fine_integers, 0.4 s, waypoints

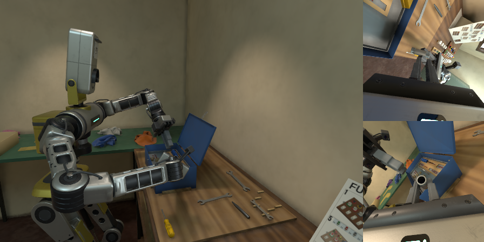R 468 -140 191, 4 96 -27, 84 -18 -51, 20. L 449 -88 246, 33 -61 -72, 44 -58 69, 13. Base. Camera 445 -959 549, 6 97 -22, 100 -6 2
46809,-14044,19089,-16914,-8927,-7280,2020,44897,-8823,24562,22765,7147,1906,1296,0,0,0

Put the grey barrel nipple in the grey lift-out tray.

46668,-13065,21417,-15520,-8733,-6665,109,44892,-8819,24573,22763,7143,1903,1296,0,1,-1
